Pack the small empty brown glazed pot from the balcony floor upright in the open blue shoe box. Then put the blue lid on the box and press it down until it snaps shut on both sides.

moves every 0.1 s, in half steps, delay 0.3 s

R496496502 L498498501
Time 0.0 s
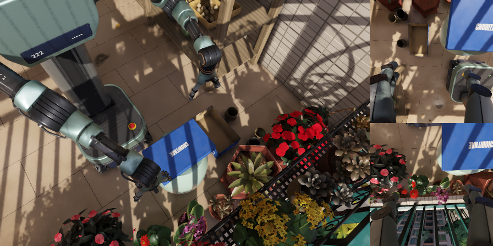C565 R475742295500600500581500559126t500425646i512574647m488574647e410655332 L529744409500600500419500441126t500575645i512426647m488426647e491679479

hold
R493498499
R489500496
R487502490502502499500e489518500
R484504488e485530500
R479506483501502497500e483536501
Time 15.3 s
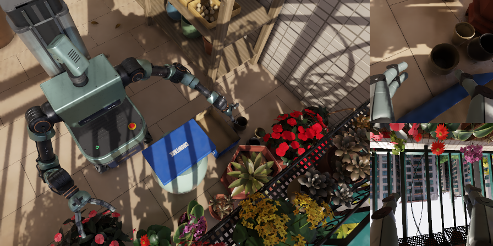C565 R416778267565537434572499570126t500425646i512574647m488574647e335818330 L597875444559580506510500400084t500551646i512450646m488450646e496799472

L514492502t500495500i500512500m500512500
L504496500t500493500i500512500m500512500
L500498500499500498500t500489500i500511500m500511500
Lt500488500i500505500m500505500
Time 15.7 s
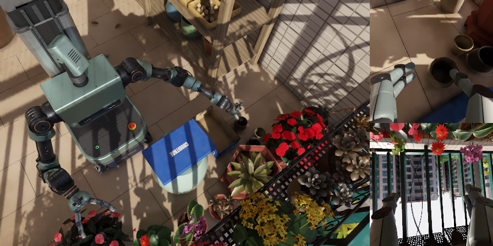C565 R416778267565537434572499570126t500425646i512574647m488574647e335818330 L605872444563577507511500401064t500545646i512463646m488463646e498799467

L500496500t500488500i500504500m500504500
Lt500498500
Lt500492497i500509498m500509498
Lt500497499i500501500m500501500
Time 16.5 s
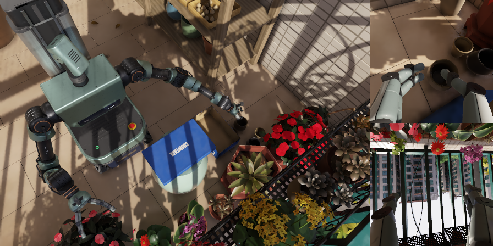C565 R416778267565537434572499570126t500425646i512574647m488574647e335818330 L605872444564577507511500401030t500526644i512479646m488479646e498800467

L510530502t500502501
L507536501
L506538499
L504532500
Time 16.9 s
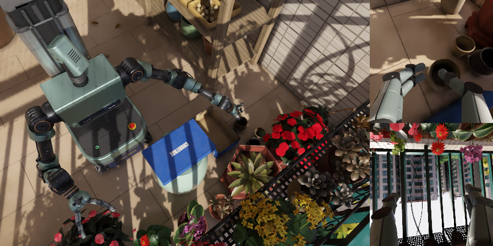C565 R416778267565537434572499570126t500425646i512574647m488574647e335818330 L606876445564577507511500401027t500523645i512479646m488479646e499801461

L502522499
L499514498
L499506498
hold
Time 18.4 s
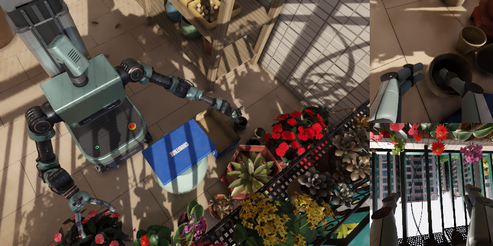C565 R416778267565537434572499570126t500425646i512574647m488574647e335818330 L608886444564577507511500401032t500525645i512476646m488476646e502801449

hold
Lt500496500i500504500m500504500
Lt500496500i500504500m500504500
Lt500496500i500504500m500504500
Lt500496500i500504500m500504500
Lt500496500i500504500m500504500
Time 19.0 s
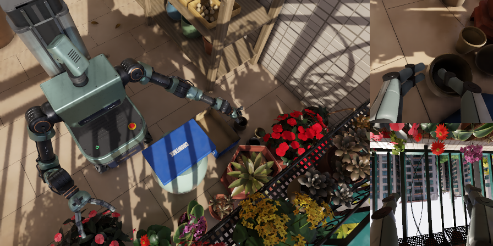C565 R416778267565537434572499570126t500425646i512574647m488574647e335818330 L608886444564577507511500401024t500521645i512480646m488480646e502801449

Lt500496500i500504500m500504500
Lt500496500i500504500m500504500
Lt500496500i500504500m500504500
Lt500496500i500504500m500504500
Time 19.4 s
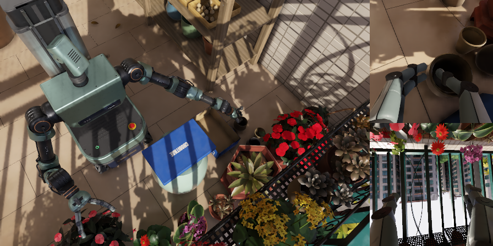C565 R416778267565537434572499570126t500425646i512574647m488574647e335818330 L608886444564577507511500401016t500517645i512484646m488484646e502801449

Lt500496500i500504500m500504500
Lt500496500i500504500m500499500
Lt500501500i500504500m500499500
Lt500499500i500501500m500502500
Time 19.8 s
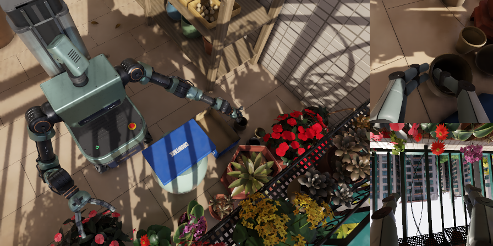C565 R416778267565537434572499570126t500425646i512574647m488574647e335818330 L608886444564577507511500401007t500512645i512488646m488488646e502801449

Lt500495497i500504498m500506498
Lt500490496i500507497m500509497
Lt500491496
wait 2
Li500506497
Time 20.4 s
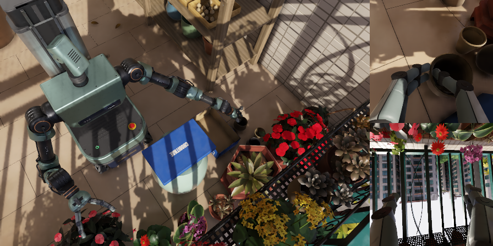C565 R416778267565537434572499570126t500425646i512574647m488574647e335818330 L608886444564577507511500401002t500509645i512491646m488489646e502801449

L500494500t500491496
L501490502
L502482504m500508497
L503466503i500506497
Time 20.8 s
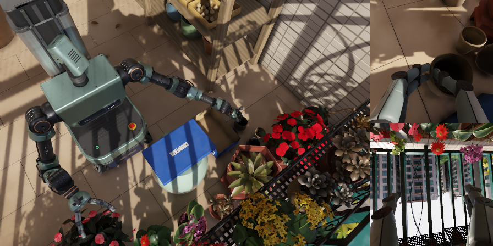C565 R416778267565537434572499570126t500425646i512574647m488574647e335818330 L608886444564577507511500401002t500509645i512492646m488490646e502801449

L502452499t500490495i500507497
L495434494499502498500t500488494m500510496
L485426487499504498500t500487494
L478416479499506498500
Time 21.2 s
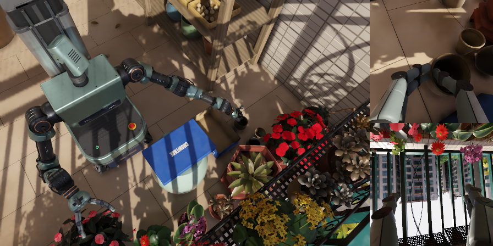C565 R416778267565537434572499570126t500425646i512574647m488574647e335818330 L608882445564577508511500401002t500510645i512492645m488489647e501802456

L470412472497508499500
L460410463497510499500
L453418458500512500500
L444436448501514502500
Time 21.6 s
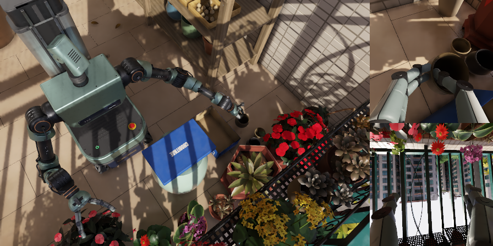C565 R416778267565537434572499570126t500425646i512574647m488574647e335818330 L605866442565576506508500400002t500510645i512493645m488489647e499796473

L434454440501516502500
L427478434498516501500
L425492435498516501500
L430496441498516501500
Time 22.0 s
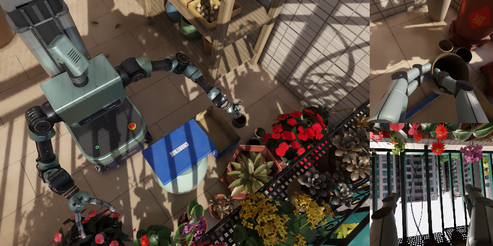C565 R416778267565537434572499570126t500425646i512574647m488574647e335818330 L593852432565576500499501400002t500510645i512493646m488489647e500782484

L442496449498514501500
L457498462500510500500
L473496475500506500500
L488496488i500506498m500511495
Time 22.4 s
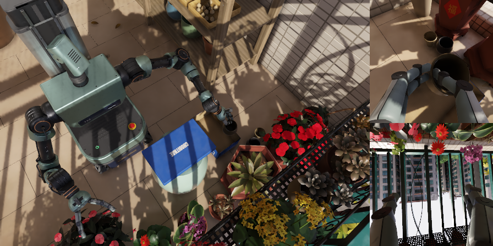C565 R416778267565537434572499570126t500425646i512574647m488574647e335818330 L578851418564577492487501401002t500510645i512492646m488489647e499782486

L496496495498502501500
hold
hold
L498496501
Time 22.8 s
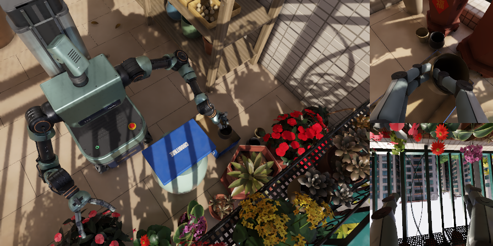C565 R416778267565537434572499570126t500425646i512574647m488574647e335818330 L573851414563577490484501401002t500509645i512492646m488489646e497785486

hold
hold
hold
L500496500499500498500
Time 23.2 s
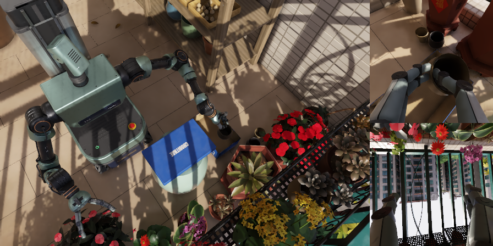C565 R416778267565537434572499570126t500425646i512574647m488574647e335818330 L573851414563577490483500401002t500510645i512492646m488489646e498784486

hold
L500504500
L500516500
L500536500
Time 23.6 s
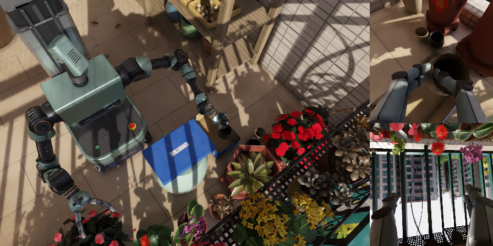C565 R416778267565537434572499570126t500425646i512574647m488574647e335818330 L573851414563577489483500401002t500509645i512492646m488489646e497784486

L501552502497500499500
L500566500
L500570500499500498500
L500572500
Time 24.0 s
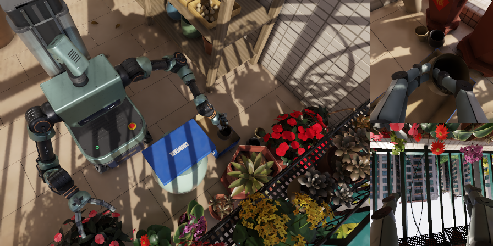C565 R416778267565537434572499570126t500425646i512574647m488574647e335818330 L573857414563577489483500401002t500509645i512492646m488489646e493794484

L498568501
L497560499
L497548497
L497532499
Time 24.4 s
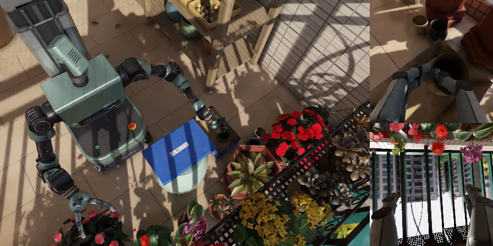C565 R416778267565537434572499570126t500425646i512574647m488574647e335818330 L574873414564576489483500401002t500509645i512492646m488489646e485807476

L498520501500500500500
L498510501i500505498
L497506499
hold
